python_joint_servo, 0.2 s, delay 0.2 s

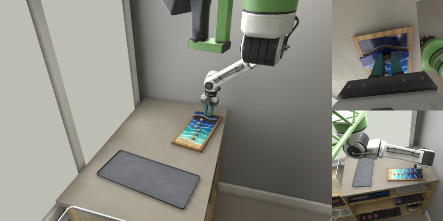R joints 86 76 -128 90 73 -50 -83, 671 -380 54, 6 2 -100, -99 -13 -6, 21. Torso joints 595. Base. Camera 145 760 802, 51 -70 -50, -82 -57 -4
arm.servo_j([1.503, 1.324, -2.229, 1.570, 1.266, -0.877, -1.449])
arm.gripper.move(0.021)
torso.move(0.595)
base.move(0.000, 0.000, 0.000)

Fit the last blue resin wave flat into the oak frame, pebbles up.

arm.servo_j([1.500, 1.317, -2.231, 1.560, 1.263, -0.873, -1.453])
arm.gripper.move(0.012)
